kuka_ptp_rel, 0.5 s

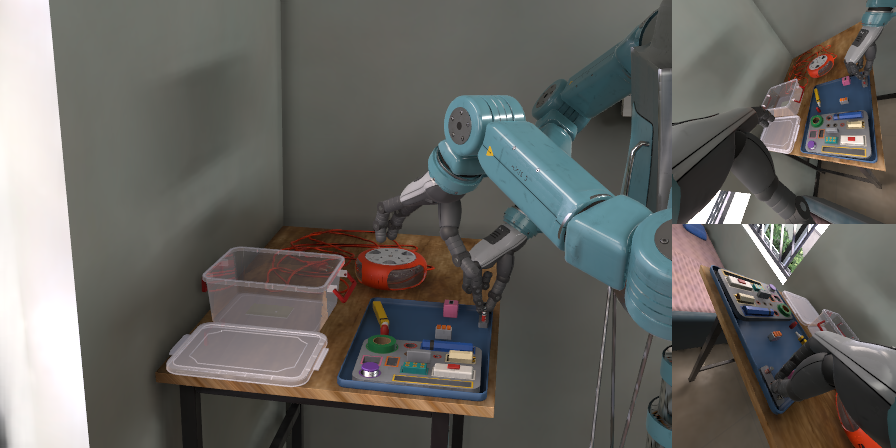R joints 51 50 -100 127 0 -59 74, 332 -121 34, 4 2 -100, 87 49 4, 0, tips 15 39 125, 16 56 126, 6 44 70. L joints 32 58 -25 131 66 -74 6, 405 216 225, 0 0 -100, -71 71 0, 96, tips 15 36 106, 21 -129 107, 4 -130 108. Torso joints 322. Base. Camera 320 1250 598, 18 -94 -30, -98 -19 1

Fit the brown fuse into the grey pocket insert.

R: PTP_REL {A1 5.70, A2 -3.60, A3 2.56, A4 3.20, A5 11.06, A6 -7.24, A7 -3.39}
R: SET_middle({middle_x 0.0, middle_y 0.1, middle_z -2.3})
L: PTP_REL {A1 -0.06, A2 0.00, A3 0.00, A4 -0.19, A5 0.04, A6 0.11, A7 -0.17}
